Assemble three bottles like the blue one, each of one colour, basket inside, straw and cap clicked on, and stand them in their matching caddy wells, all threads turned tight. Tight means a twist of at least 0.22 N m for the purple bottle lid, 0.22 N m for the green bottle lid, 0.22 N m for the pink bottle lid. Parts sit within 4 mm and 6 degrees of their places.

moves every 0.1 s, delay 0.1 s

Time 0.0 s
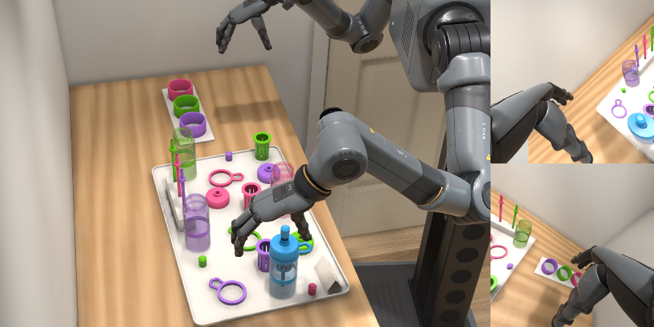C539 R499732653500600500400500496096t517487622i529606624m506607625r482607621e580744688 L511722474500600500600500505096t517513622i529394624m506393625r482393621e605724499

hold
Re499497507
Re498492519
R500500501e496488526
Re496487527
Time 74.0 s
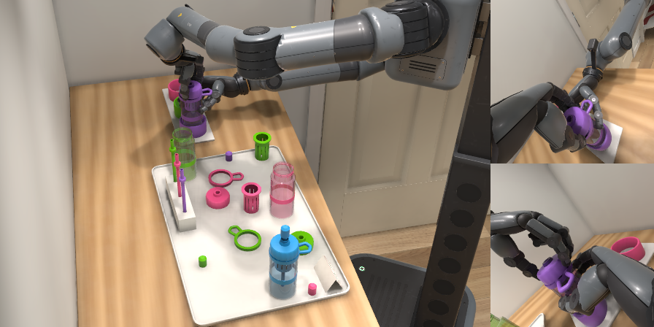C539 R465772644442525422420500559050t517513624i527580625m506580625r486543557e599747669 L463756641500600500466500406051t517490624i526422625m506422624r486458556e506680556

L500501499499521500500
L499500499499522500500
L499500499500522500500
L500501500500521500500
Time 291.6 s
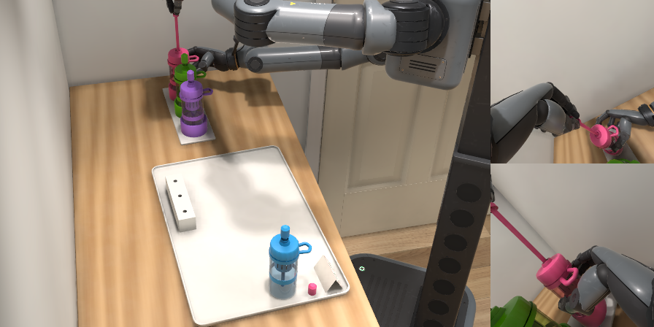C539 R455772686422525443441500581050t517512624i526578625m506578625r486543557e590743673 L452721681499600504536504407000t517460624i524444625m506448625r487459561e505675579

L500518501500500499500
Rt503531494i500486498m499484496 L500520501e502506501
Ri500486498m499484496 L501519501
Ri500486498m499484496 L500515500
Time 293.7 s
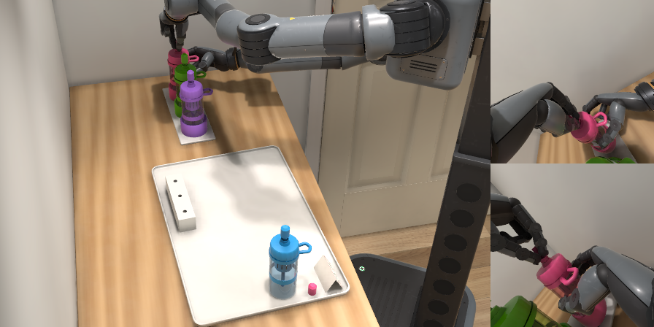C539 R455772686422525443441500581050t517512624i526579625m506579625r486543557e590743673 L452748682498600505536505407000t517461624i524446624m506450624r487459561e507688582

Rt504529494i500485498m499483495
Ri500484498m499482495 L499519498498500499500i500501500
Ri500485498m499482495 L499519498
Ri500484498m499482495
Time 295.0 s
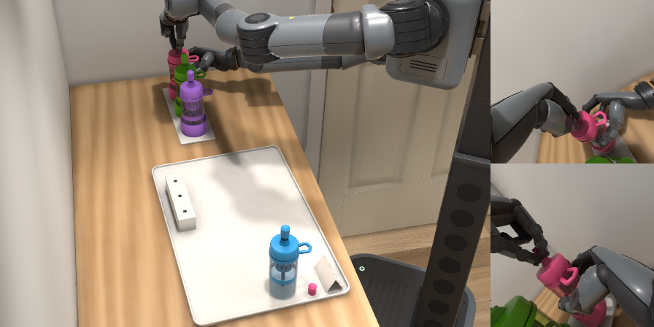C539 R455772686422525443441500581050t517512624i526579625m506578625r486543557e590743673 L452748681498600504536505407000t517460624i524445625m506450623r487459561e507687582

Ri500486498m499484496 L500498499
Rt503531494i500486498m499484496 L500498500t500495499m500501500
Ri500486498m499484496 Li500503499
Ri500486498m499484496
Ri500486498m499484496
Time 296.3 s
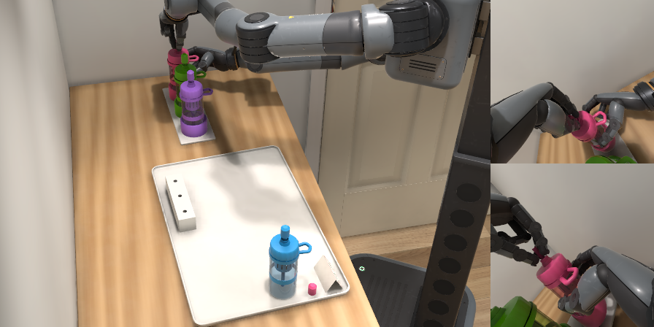C539 R454772686422525443441500581050t518512624i526578625m506578625r486543557e590743673 L452747681498600504536504407001t516462624i525442625m506447624r487459561e507686582

Ri500486498m499484496 Lt500512500i501486499m500483500r500501504
Ri500486498m499484496 Li501486499m500482500r500501505
Ri500486498m499484496 Lt500506499i500495499m500493500
Ri500486498m499484496 Li500503500m500500501r500500502
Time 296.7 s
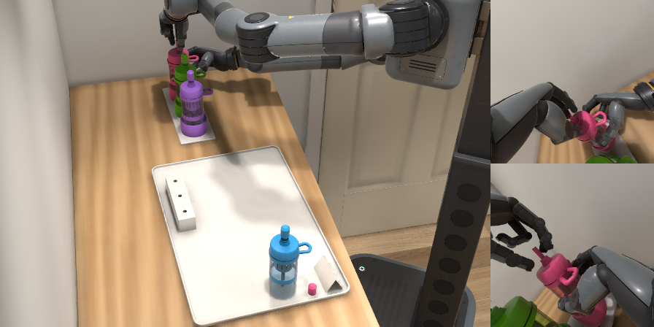C539 R454772686422525443441500581050t518512624i526578625m506578625r486543557e590743673 L452747681498600504536504407027t516473624i526428624m506430624r487460565e507686582

Ri500486498m499484496 Lr500500501
Ri500486498m499484496 L501494500499500499500m500503500
Ri500486498m499484496 L503484499497500499500
Ri500486498m499484496 L511475494497500499500
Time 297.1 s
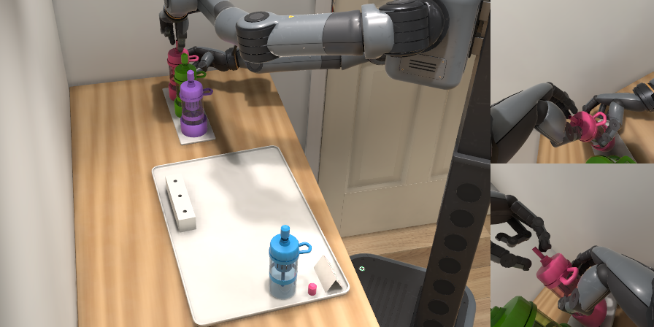C539 R454772686422525443441500581050t518512624i526578625m506578625r486543557e590743673 L452745681499600503536503407025t516474623i525433624m506433625r487460566e507686582

Ri500486498m499484496 L522472486498499498500
Ri500486498m499484496 L530478475500496498500e495483456
Rt501530494i500486498m499484496 L535490463501492498500
Ri500486498m499484496 L537502455501488498500
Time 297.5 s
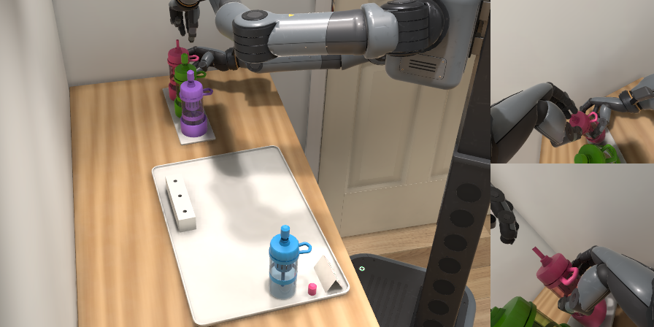C539 R455772686422525443441500581050t518512624i526578625m506578625r486543557e590743673 L462735674500600501540501408024t516474623i525433624m506433624r487460566e505679571

Ri500486498m499484495 L536510452500485498500
Ri500486498m499484495 L533514451500482498500
Ri500486498m499484495 L531516451501480498500
Ri500486498m499484496 L530518450501478498500
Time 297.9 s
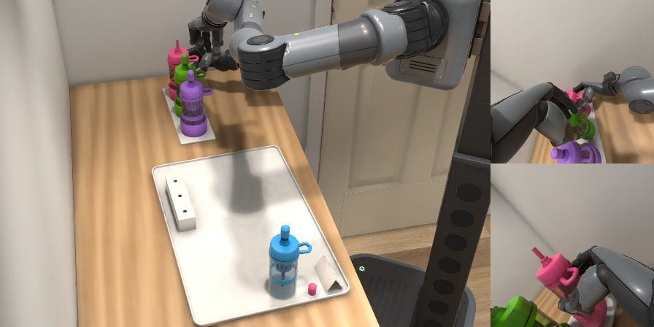C539 R454772686422525443441500581050t517512624i526578625m506578625r486543557e590743673 L477739653502600502560501420024t516474623i525433624m506433624r487460566e508680547

Ri500486498m499484496 L529519449500476498500
Ri500486498m499484496 L527518449500474499500
Ri500486498m499484495 L527518449500472499500e523504466
Ri500486498m499484495 L526517452500473499500e521502473
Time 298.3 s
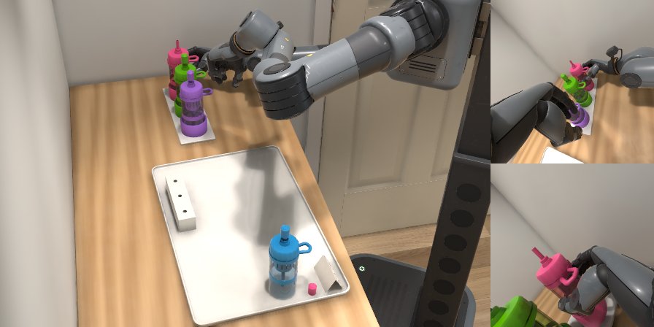C539 R454772686422525443441500581050t517512624i526578625m506578625r486543557e590743673 L489747631502600505585501447024t516474623i525433624m506433624r487460566e518684528

Ri500486498m499484495 L523515456500475499500e519501478
Ri500486498m499484496 L517512466500480499500
Ri500486498m499484496 L511508478499487500500
Ri500486498m499484496 L507506487499492500500
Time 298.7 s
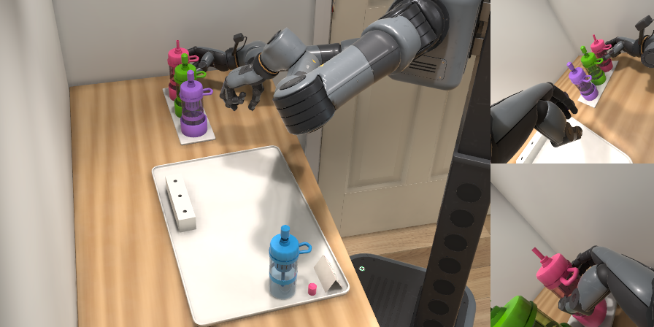C539 R455772686422525443441500581050t517512624i526578625m506578625r486543557e590743673 L498752615500600506597501477024t516474623i525433624m506433624r487460566e526684518

Ri500486498m499484495 L506505490499494500500
Ri500486498m499484495 L507505493500494499500e510520495
Ri500486498m499484495 L507504491500494500500e524545490
Ri500486498m499484496 L507504486500491500500e539563489
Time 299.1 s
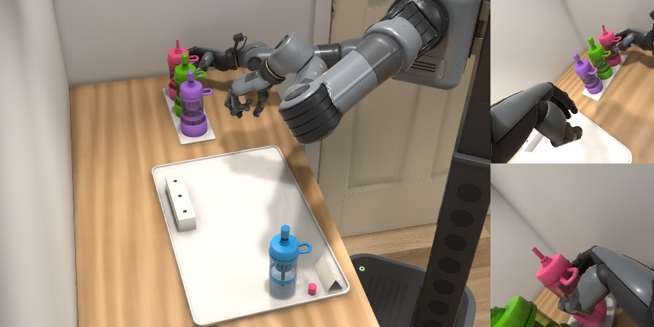C539 R454772686422525443441500581050t517512624i526578625m506578625r486543557e590743673 L500754611500600506599501487024t516474623i525433624m506433624r487460566e529687516

Ri500486498m499484496 L507505481500489500500e548564492
Ri500486498m499484496 L508505479500488500500e550556498
Ri500486498m499484495 L509506480500487500500e549547502
Ri500486498m499484495 L511507478500485501500e554544508
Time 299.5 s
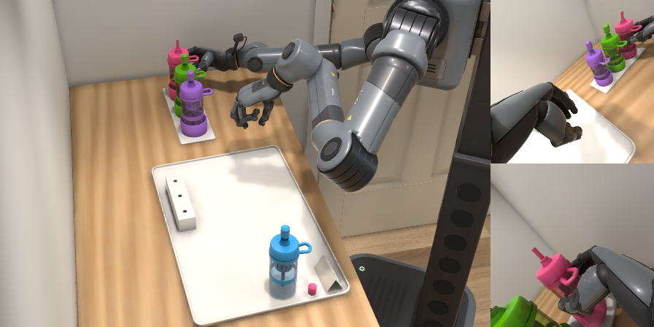C539 R454772686422525443441500581050t517512624i526578625m506578625r486543557e590743673 L504756603500600506600500502024t516474623i525433624m506433624r487460566e548712512

Ri500486498m499484495 L516510467500478501500e573546513
Ri500486498m499484496 L523512454500470500500e588540518
Ri500487498m499484496 L526512448499466500500e588526521
Ri500487498m499484496 L526512448499465501500e583514527
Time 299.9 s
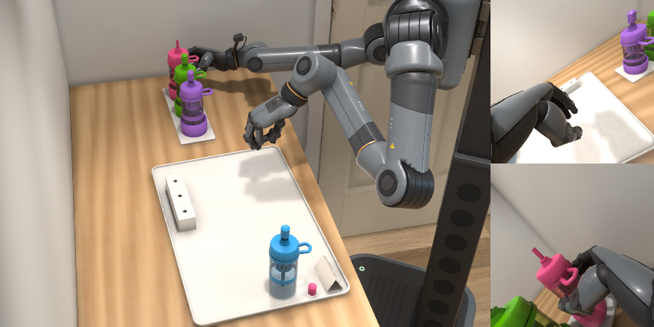C539 R454772686422525443441500581050t517512624i526578625m506578625r486543557e590743673 L512761587498600507593499538024t516474623i525433624m506433624r487460566e578731516

Ri500487498m499484495 L525512449500465501500e580508538
Ri500486498m499484495 L524511449500465501500e573503545
Rt503531494i500486498m499484495 L524510449499465501500e555495537
Ri500487498m499484495 L524510449499466501500e538491524
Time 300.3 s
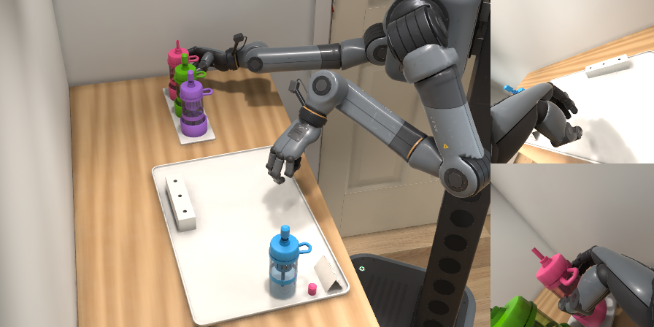C539 R455772686422525443441500581050t517512624i526578625m506578625r486543557e590743673 L523765564494600505562500579024t516474623i525433624m506433624r487460566e613734531

Ri500487498m499484495 L522509450500468501500e528491518
Ri500486498m499484495 L520507452500471501500e519491510
Ri500486498m499484496 L518506456500474501500e514492507
Ri500486498m499484496 L515506459500477501500e511495509
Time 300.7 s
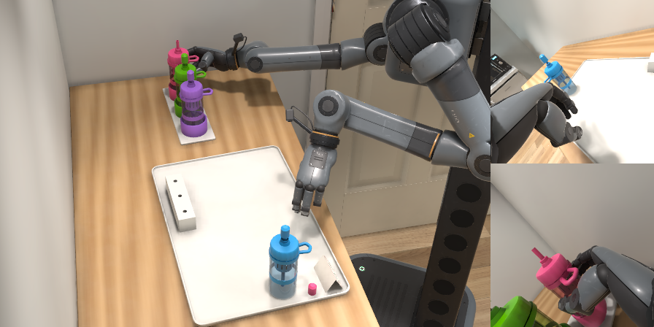C539 R454772686422525443441500581050t517512624i526578625m506578625r486543557e590743673 L532769542492600502520500598024t516474623i525433624m506433624r487460566e627730539

Ri500487498m499484496 L513505462500481501500e509497510
Ri500486498m499484495 L511505464500485501500e507498508
Ri500486498m499484495 L510505466499488502500e506497504
Ri500486498m499484495 L508504468499491502500
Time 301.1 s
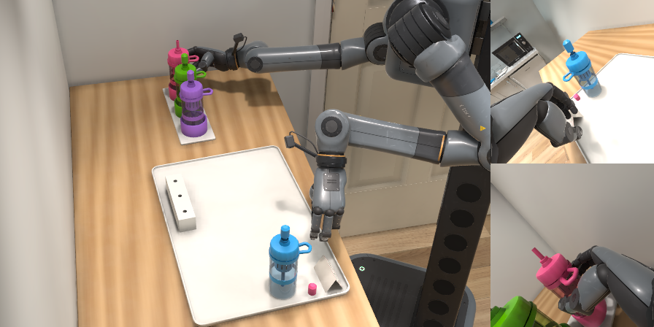C539 R454772686422525443441500581050t517512624i526578625m506578625r486543557e590743673 L538771525490599500494499600024t516474623i525433624m506433624r487460566e631727543

Ri500486498m499484496 L505504470
Ri500486498m499484496 L503504472500500501500
Ri500486498m499484495 L501504474499504502500
Ri500486498m499484495 L499505475499509502500
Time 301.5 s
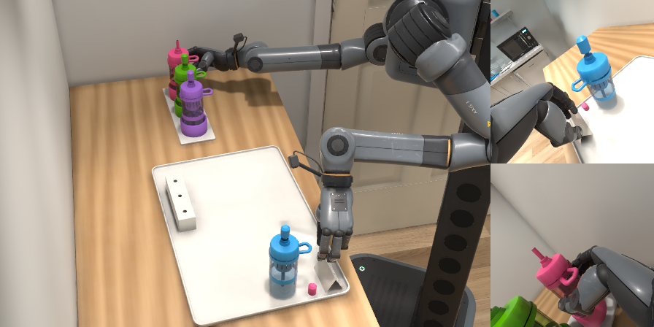C539 R454772686422525443441500581050t517512624i526578625m506578625r486543557e590743673 L540773512488599499489499599024t516474623i525433624m506433624r487460566e633725542

Ri500486498m499484495 L497506478499513502500e510481486
Ri500486498m499484496 L494506481500517502500
Ri500486498m499484496 L492507484500521502500e509481488
Ri500486498m499484495 L490507487500523502500e507485491
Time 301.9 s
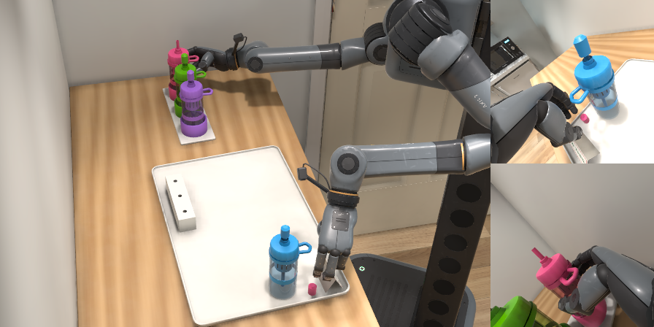C539 R455772686422525443441500581050t517512624i526578625m506578625r486543557e590743673 L538776503485599502510500599024t516474623i525433624m506433624r487460566e637718537

Ri500486498m499484495 L490506491500521502500e505491496
Ri500486498m499484495 L492504494500517502500e503496500
Ri500486498m499484495 L495502497500510501500e502499502
Ri500486498m499484496
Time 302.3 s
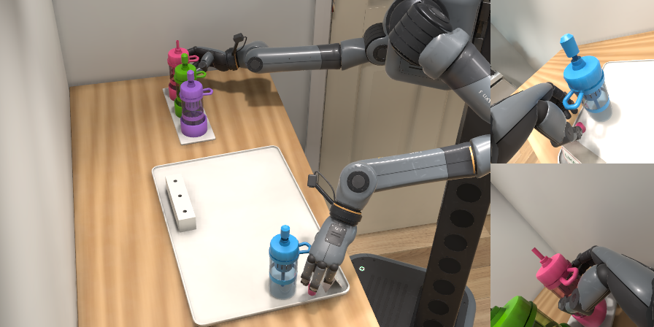C539 R454772686422525443441500581050t517512624i526578625m506578625r486543557e590743673 L534778500484599506538500593024t516474623i525433624m506433624r487460566e639714535

Ri500486498m499484496
Ri500486498m499484495
Ri500486498m499484495 L500502501t500501500i500499500m500499500
Ri500486498m499484495 L501509501
Ri500486498m499484495 L501515502
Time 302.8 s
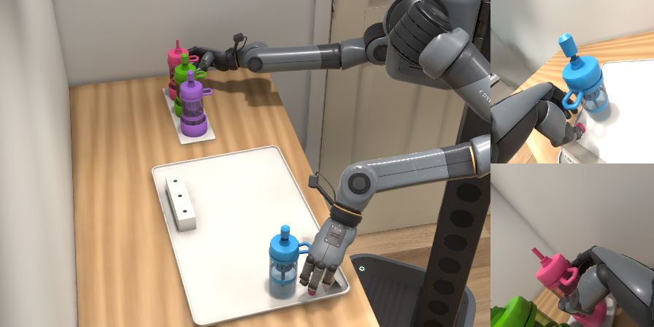C539 R454772686422525443441500581050t517512624i526578625m506578625r486543557e590743673 L534778500484599507539500592024t516474623i525433624m506433624r487460566e639714535

Ri500486498m499484495 L501517502
Ri500486498m499484496 L500515501
Ri500486498m499484496 L500509500
Ri500486498m499484496
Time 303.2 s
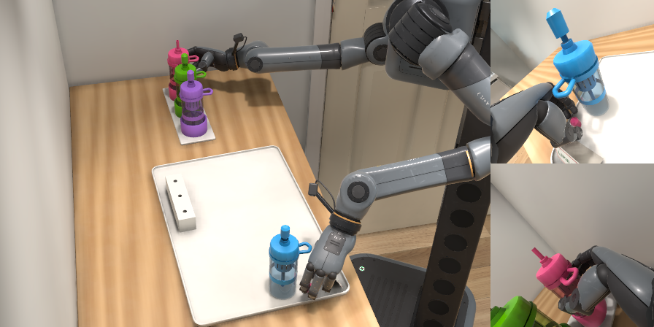C539 R454772686422525443441500581050t517512624i526578625m506578625r486543557e590743673 L534785500484599507539500592026t516475623i525432624m506432624r487460566e638717537

Ri500486498m499484495
Ri500486498m499484495 Lt500497500i500503500m500503500
Ri500486498m499484495 Lt500496500i500504500m500505500
Ri500486498m499484495 Li500504500
Ri500486498m499484495 Lt500497500i500504500m500505500
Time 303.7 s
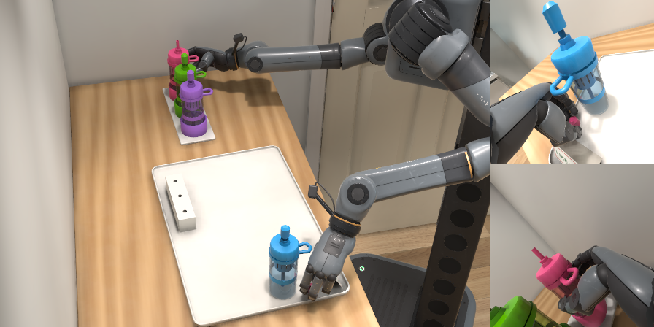C539 R454772686422525443441500581050t517512624i526578625m506578625r486543557e590743673 L534786500484599507539500592020t516472623i525435624m506436624r487460566e638717537

Ri500486498m499484495 Lt500497500i500504500m500505500
Ri500486498m499484496 Lt500497500i500504500m500505500
Ri500486498m499484496 Lt500497500i500505500m500505500
Ri500487498m499484495 Lt500501500i500505500m500499500
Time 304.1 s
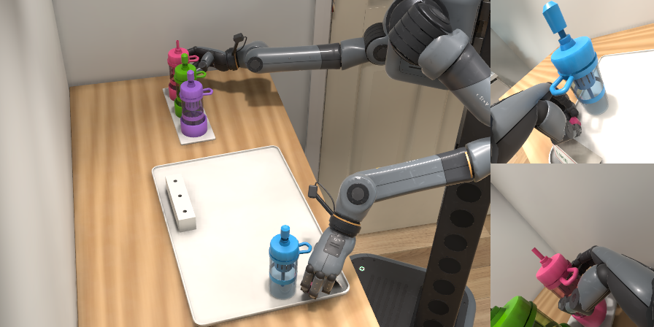C539 R454772686422525443441500581050t517512624i526578625m506578625r486543557e590743673 L534786500484599507539500592013t517469623i525439625m506440625r487460566e638717537

Ri500486498m499484495 Li500505500m500499500
Ri500486498m499484495 Lt501497499i500501499m500503499
Rt503531494i500486498m499484495 Lt501490498i500502499m500506498r500500499
Ri500486498m499484495 Li500501499r500500497
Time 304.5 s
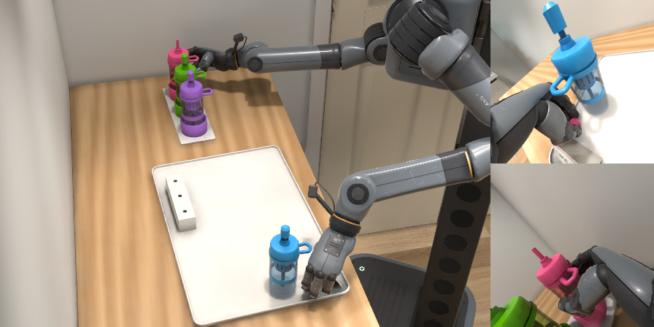C539 R454772686422525443441500581050t517512624i526578625m506578625r486543557e590743673 L534786500484599507539500592012t516471623i524442625m506441625r487460566e638717537

Ri500486498m499484496 Lt501492499m500503499
Ri500486498m499484496 Lt501492498i500503499m500504498r500500497
Ri500487498m499484495 Lt501491497i500504498r500500497
Ri500486498m499484495 Lm500505498
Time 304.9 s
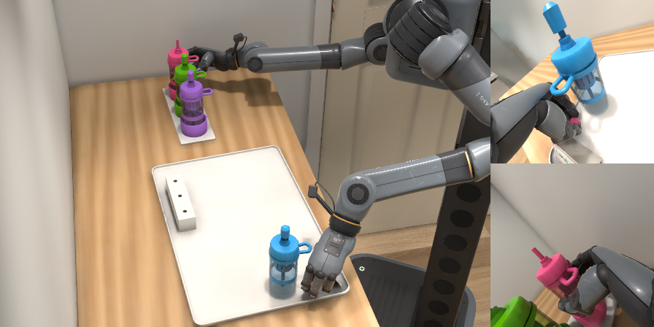C539 R454772686422525443441500581050t517512624i526578625m506578625r486543557e590743673 L534786500484599507539500592011t517468624i525441625m506442625r487460563e638717537

Ri500486498m499484495 Lt500492498i500504499r500500497
Ri500486498m499484495 L500499500r500500497
Ri500486498m499484495 L501492500500498500500
Ri500487498m499484496 L503486500500495500500
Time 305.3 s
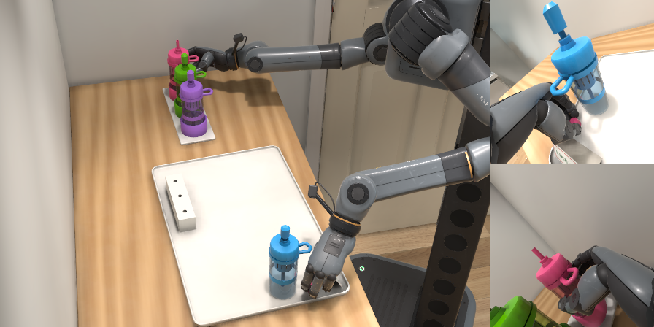C539 R454772686422525443441500581050t517512624i526578625m506578625r486543557e590743673 L534785500484599507538500592010t517468623i525441624m506442625r487460559e638717537

Ri500487498m499484496 L506482501500489500500r500499498e502501506
Ri500486498m499484495 L508481502500482500500e500508512
Ri500486498m499484495 L510482506500475500500t501491498e494517520
Ri500486498m499484495 L511485511500470500500t501489497i500505498m500506497r500498499e489524524
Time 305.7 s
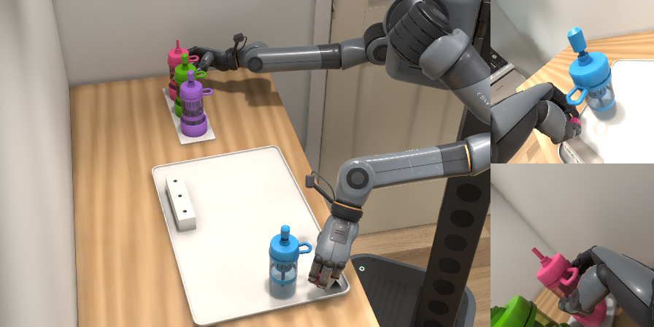C539 R455772686422525443441500581050t517512624i526578625m506578625r486543557e590743673 L537777501483598503519500598010t516468623i525441625m506442625r487459557e639718540

Ri500486498m499484495 L509488519500470500500t501488496e485524519
Ri500487498m499484495 L505491526501473500500m500507497e484519508
Ri500487498m499484496 L500493530501482499500t501488496e485515504
Ri500486498m499484496 L495495533500491499500e487513507
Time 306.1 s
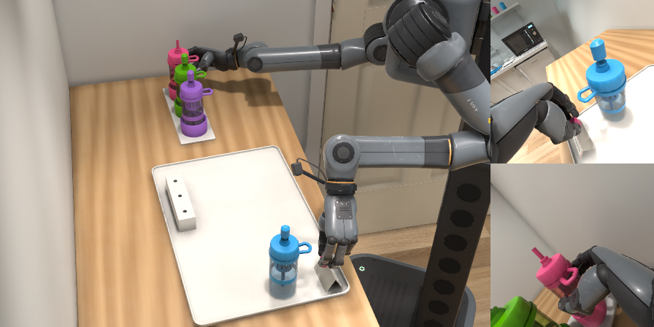C539 R454772686422525443441500581050t517512624i526578625m506578624r486543557e590743673 L540772509482598497478499598010t517468623i525442624m506442624r486457556e634727548

Ri500486498m499484495 L491497537500499500500e491510507
Ri500486498m499484495 L488497540500506500500e494506503
Ri500486498m499484495 L486496542501513500500e495504498
Ri500487498m499484495 L483496544501518500500t501490498m500506498e495503494
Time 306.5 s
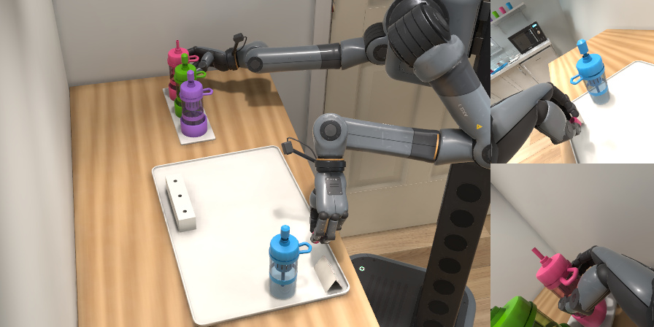C539 R454772686422525443441500581050t517512624i526578625m506578625r486543557e590743673 L536771526482598497480500598010t517468623i525441624m506442625r486457556e630731550

Ri500487498m499484495 L480495548501523500500t501489497m500507497e494503496
Ri500486498m499484495 L477494551501528500500t501488497
Ri500486498m499484496 L476493553500532500500
Ri500486498m499484496 L475492553500534500500
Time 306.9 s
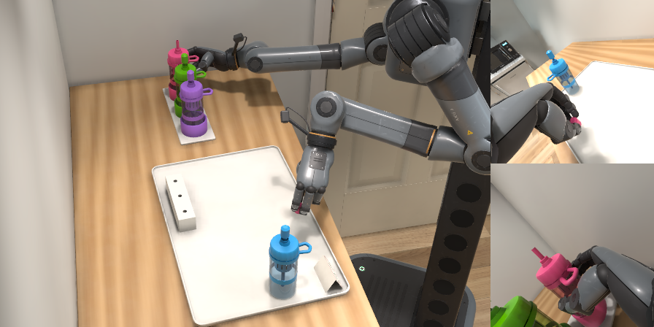C539 R454772686422525443441500581050t517512624i526578625m506578624r486543557e590743673 L527768547483598503516500599010t517468623i525442624m506442625r486457556e627733548

Ri500487498m499484496 L475492551501535500500
Ri500486498m499484495 L475492550502535500500e473508479
Ri500486498m499484495 L475491549501535500500e468509480
Ri501486498m499484495 L475490549501535500500e464510484
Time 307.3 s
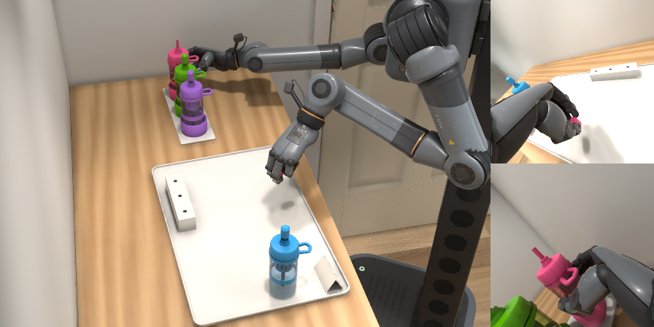C539 R455772686422525443441500581050t517512624i526578625m506578625r486543557e590743673 L517765569487599511563500578010t517468623i525442624m506442625r486457556e617736540

Ri501487498m499484495 L475490548501535500500e460511488
Ri501487498m499484495 L475489548501536500500e457510491
Ri501486498m499484495 L475488548501536500500e453509495
Ri501486498m499484495 L474487549501535500500e449508499
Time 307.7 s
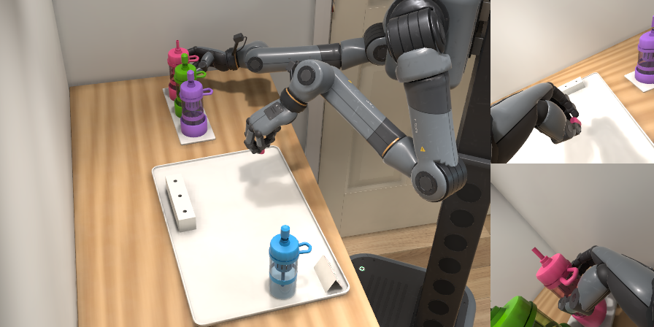C539 R455772686422525443441500581050t517512624i526578625m506578624r486543557e590743673 L507760590495599516593499536010t517468623i525442624m506442625r486457556e600741535

Ri501486498m499484495 L474487549501535500500e445506503
Ri501487498m499484495 L473486550501536500500
Ri501487498m499484496 L472484551501535500500
Ri501487498m499484496 L472483551501535500500
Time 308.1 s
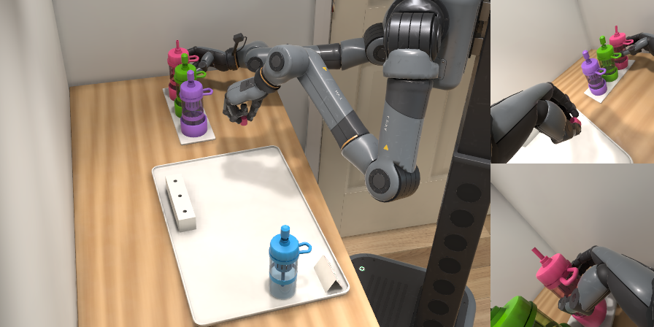C539 R454772686422525443441500581050t517512624i526578625m506578624r486543557e590743673 L496755611504599516599499485010t517468623i525442624m506442625r486457556e576743536

Ri501486498m499484495 L472483552501534500500
Ri501486498m499484495 L471482552501533500500
Ri501486498m499484495 L471481552501531500500
Ri501487498m499484495 L471480551502529500500
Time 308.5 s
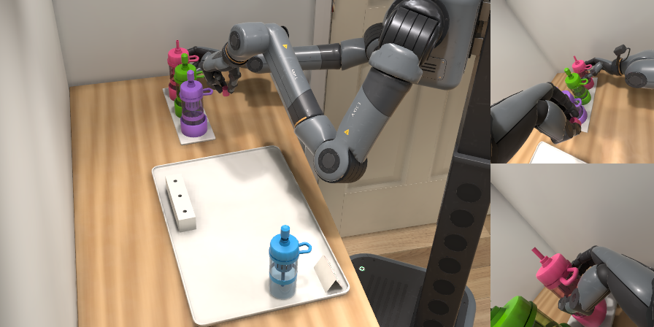C539 R454772686422525443441500581050t517512624i526578625m506578624r486543557e590743673 L485748633511599512580498440010t517468623i525442624m506442625r486457556e550740545

Ri501487498m499484495 L471479551502526500500
Ri501487498m499484495 L471479552501524500500
Ri501487498m499484495 L470479551501521500500
Ri501487498m499484495 L469479550501516499500
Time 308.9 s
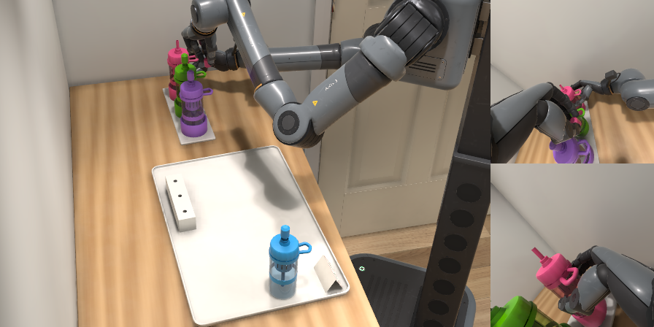C539 R454772686422525443441500581050t517512624i526578625m506578624r486543557e590743673 L472739655516599506552497415010t517468623i525442624m506442625r486457556e528728562

Ri501487498m499484495 L467480549501510499500
Ri501487498m499484496 L466483548501505500500
Ri501487498m499484496 L467491542501497500500
Ri501487498m499484495 L472499533501491500500
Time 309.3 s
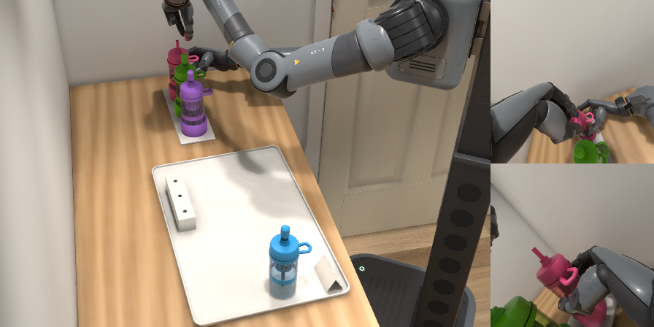C539 R454772686422525443441500581050t517512624i526578625m506578625r486543557e590743673 L458732675518598504540496409010t517468623i525442624m506442625r486457556e516710583

Ri501487498m499484495 L481509520501491501500
Ri501486498m499484495 L490514509501493501500e501497507
Ri501487498m499484495 L496511502e500501499
Ri501487498m499484495 L498503500t500490497i500504499m500506497
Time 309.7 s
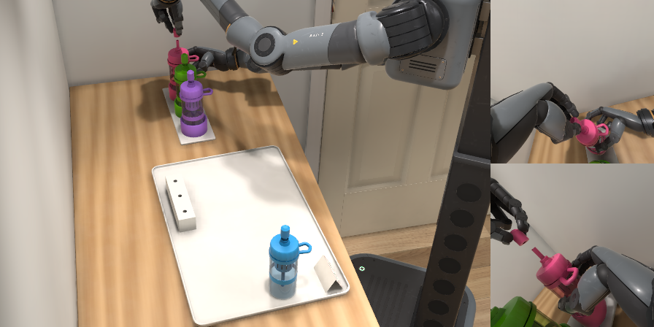C539 R454772686422525443441500581050t517512624i526578625m506578624r486543557e590743673 L451736682517598506550497414010t517468623i525442624m506442625r486457556e516702594

Ri501487498m499484495 Lt500492497i500503499
Ri501487498m499484495 L501500501501500500500
Ri501487498m499484495 Lt500492498m500505498
Ri501487498m499484495
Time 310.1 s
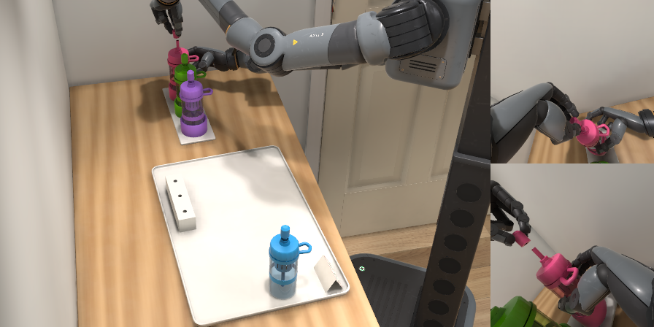C539 R455772686422525443441500581050t517512624i526578625m506578624r486543557e590743673 L451736682517598507551498414010t516468623i525442624m506442624r486457556e516702594

Ri501487498m499484495 L500500500500500501500
Ri501487498m499484495 L501502501500500503500
Ri501487498m499484495 L502504502499500505500t501490497m500506497
Ri501487498m499484495 L502506501499500504500
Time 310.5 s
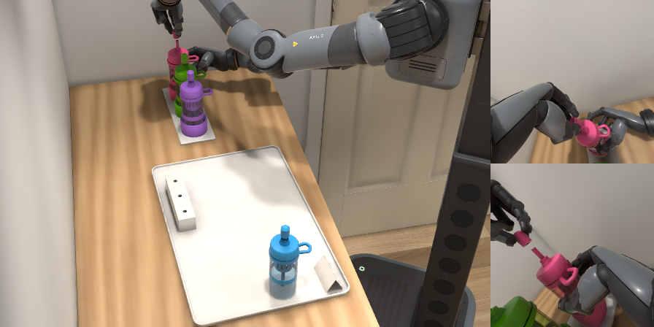C539 R454772686422525443441500581050t517512624i526578625m506578624r486543557e590743673 L451737682514599507551499414010t516468623i525442624m506442625r486457556e516703593

Ri501487498m499484495 L501505501500500502500
Ri501487498m499484495 L500506500i500504499
Ri501487498m499484495 L500505500
Ri501487498m499484495 L500505500t501490497
